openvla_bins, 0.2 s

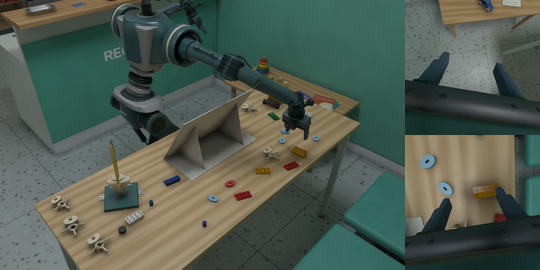R 418 -9 1532, 22 60 77, 75 39 -53, 78. L 0 -673 2212, 49 57 66, 37 55 -75, 78. Base. Camera 1006, 0 -80 -59

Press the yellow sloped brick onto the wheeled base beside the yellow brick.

134 153 123 128 134 131 182 128 128 128 128 128 128 182 128 128 128
